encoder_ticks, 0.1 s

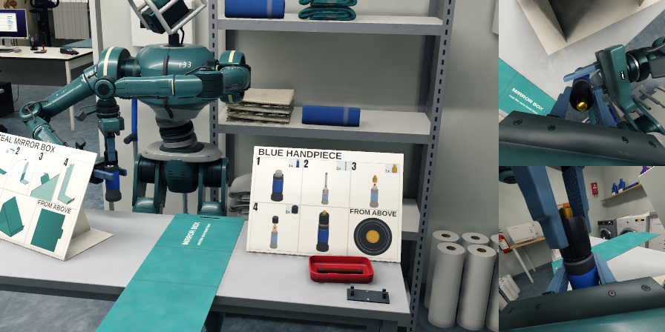R joints 32 58 -68 110 14 21 -144, 432 -82 147, 43 90 0, 90 -43 1, 42. L joints 96 -3 -93 78 -84 88 -158, 424 -102 207, 0 0 -100, -86 -52 0, 39. Torso joints 468. Base. Camera 2029 548 745, -94 -13 -32, -14 99 1
2417,2707,1272,3295,2211,2289,413,42,3135,2013,995,2937,1093,3051,251,39,468,0,0,2048

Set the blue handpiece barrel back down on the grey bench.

2418,2708,1272,3296,2211,2290,416,32,3136,2010,994,2936,1095,3055,252,52,468,0,0,2048
